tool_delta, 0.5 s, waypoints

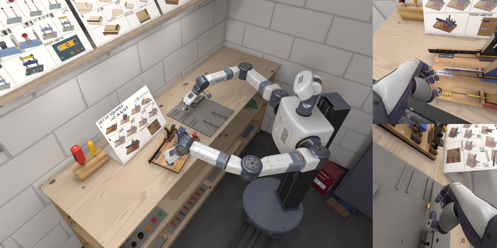R 14 1207 1394, -5 97 23, -81 10 -58, 14, tips 18 27 107, 18 67 108, 7 43 74, -10 40 66, -22 39 60. L -71 1164 925, 21 91 37, 97 -24 6, 18, tips 15 -31 124, 21 -64 125, 4 -63 125, -12 -64 122, -27 -66 110. Base. Camera 1253, 0 70 72, 100 1 0

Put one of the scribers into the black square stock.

R499497498513501577501t500500500i500500500m500500500l500500500 L500500500500500500501t500500500i500499500l500500500 B500500500
